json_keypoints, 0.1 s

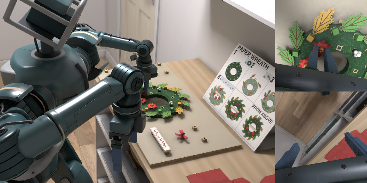R 363 -235 1150, 0 0 -100, 0 100 0, 110. L 199 503 897, 0 0 -100, 79 62 0, 15. Base. Camera 606 -987 1778, -24 83 -50, 95 30 3
{"right": {"points": [362.6, -235.1, 1270.0, 362.7, -300.0, 1149.9, 362.7, -170.0, 1150.1]}, "left": {"points": [199.4, 503.8, 1017.5, 212.8, 514.2, 897.4, 185.5, 492.8, 897.5]}, "base": [0.0, 0.0, 0.000]}

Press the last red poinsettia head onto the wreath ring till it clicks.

{"right": {"points": [362.9, -234.7, 1269.9, 362.9, -299.7, 1149.9, 362.9, -169.7, 1150.0]}, "left": {"points": [199.5, 503.9, 1010.5, 212.5, 514.0, 890.4, 185.8, 493.0, 890.6]}}
